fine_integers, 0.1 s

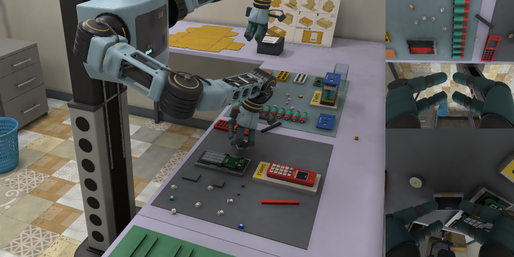R 406 -22 830, -26 -14 -96, 49 -87 0, 31, tips 19 -25 110, 19 22 109, -19 18 108, -19 -19 108. L 350 338 1049, -12 0 -99, 0 -100 0, 7, tips 19 12 109, 19 -12 109, -19 -12 109, -19 12 109. Base. Camera 713 -1099 1492, -34 81 -48, 92 39 0
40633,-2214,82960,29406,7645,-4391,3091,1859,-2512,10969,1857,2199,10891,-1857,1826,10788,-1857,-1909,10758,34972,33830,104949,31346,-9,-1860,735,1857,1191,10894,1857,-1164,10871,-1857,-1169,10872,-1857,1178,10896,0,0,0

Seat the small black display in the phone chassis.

41227,-4215,84710,26280,14017,-3955,1596,1859,-2339,10897,1857,1941,10762,-1857,1844,10764,-1857,-1966,10761,34977,33853,104942,31348,-8,-1856,729,1857,1239,10891,1857,-1169,10884,-1857,-1169,10885,-1857,1203,10913,-2,-3,0
